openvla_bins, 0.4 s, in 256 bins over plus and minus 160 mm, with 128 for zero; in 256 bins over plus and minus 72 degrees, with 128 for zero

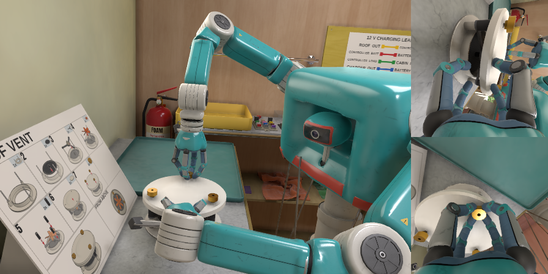R -45 101 876, -6 96 28, 96 14 -24, 17, tips 0 -16 123, 15 0 123, 0 14 123, -16 0 123. L -50 185 708, -4 15 99, -66 -74 8, 51, tips 0 36 123, 29 0 122, 0 -29 122, -39 0 123. Base. Camera 454, 6 -96 -29

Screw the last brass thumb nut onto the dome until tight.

128 129 129 124 196 148 5 128 128 128 128 128 128 128 128 128 128 128 128 128 128 128 128 128 128 67 128 128 128 128 128 128 128 128 128 128 128 128 128 128 128
